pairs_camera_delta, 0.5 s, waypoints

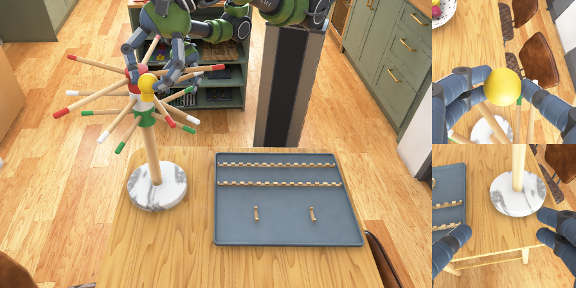R -112 -173 1042, -9 98 -19, -99 -8 7, 65, tips 0 -42 145, 12 41 146, -12 41 147. L -122 -114 601, -29 96 4, -96 -29 0, 26, tips 0 22 144, 12 -20 146, -12 -21 146. Base. Camera 1762, 0 -72 -69

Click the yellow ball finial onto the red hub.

R: position x=-1 y=-1 z=+0 rotation rx=+0.0 ry=+0.0 rz=-0.1 grip=+1 index index_x=+0 index_y=+0 index_z=+0 middle middle_x=+0 middle_y=+0 middle_z=+0 | L: position x=-51 y=-104 z=+80 rotation rx=+3.8 ry=+14.7 rz=-2.8 grip=-15 thumb thumb_x=+0 thumb_y=-29 thumb_z=-14 index index_x=+0 index_y=+23 index_z=-10 middle middle_x=+0 middle_y=+22 middle_z=-9 | base forward=+0 left=+0 turn_left=+0.0
